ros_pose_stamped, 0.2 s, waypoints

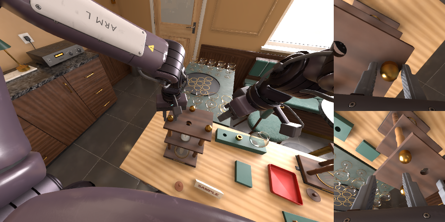R 410 -146 439, 28 19 -94, -57 82 0, 40. L 426 56 356, 0 0 -100, -26 96 0, 36. Base. Head 11 49. Camera 132 14 745, 64 13 -76, 19 -98 0
right_pose: {position: {x: 0.4098, y: -0.1456, z: 0.4389}, orientation: {x: -0.296, y: 0.940, z: 0.051, w: 0.163}}
right_gripper: {position: 0.0396}
left_pose: {position: {x: 0.4260, y: 0.0563, z: 0.3558}, orientation: {x: 0.133, y: -0.991, z: -0.001, w: 0.001}}
left_gripper: {position: 0.0362}
base: {forward: 0.0000, left: 0.0000, turn_left: 0.000}
head: {pan: 0.195, tilt: 0.854}

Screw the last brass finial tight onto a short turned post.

right_pose: {position: {x: 0.4096, y: -0.1455, z: 0.4391}, orientation: {x: -0.296, y: 0.940, z: 0.051, w: 0.163}}
left_pose: {position: {x: 0.4261, y: 0.0560, z: 0.3554}, orientation: {x: 0.131, y: -0.991, z: -0.002, w: 0.001}}
left_gripper: {position: 0.0395}
base: {forward: -0.0001, left: -0.0002, turn_left: 0.000}
